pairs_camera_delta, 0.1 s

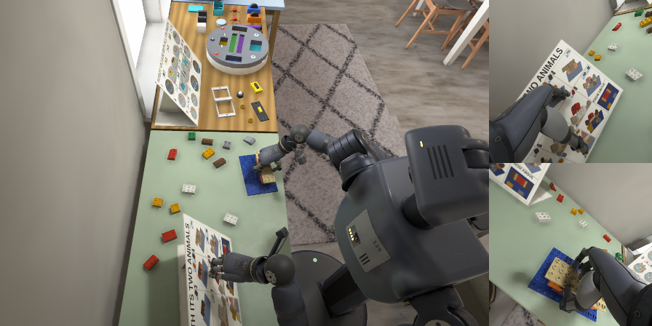R 89 38 1309, -7 61 79, -98 12 -17, 27, tips 16 18 107, 17 75 108, 6 45 63, -10 43 56, -22 42 51. L -25 310 943, -8 55 83, 94 33 -13, 96, tips 15 12 123, 21 -106 124, 4 -106 125, -13 -107 122, -28 -104 102. Base. Camera 1159, 8 -55 -83

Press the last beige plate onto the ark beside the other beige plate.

R: position x=+0 y=+2 z=+3 grip=-15 thumb thumb_x=+0 thumb_y=+6 thumb_z=-1 index index_x=+1 index_y=-7 index_z=-2 middle middle_x=+0 middle_y=+0 middle_z=+0 ring ring_x=+0 ring_y=+0 ring_z=+0 little little_x=+1 little_y=+0 little_z=+0 | L: position x=+0 y=+0 z=+0 | base forward=+0 left=+0 turn_left=+0.0
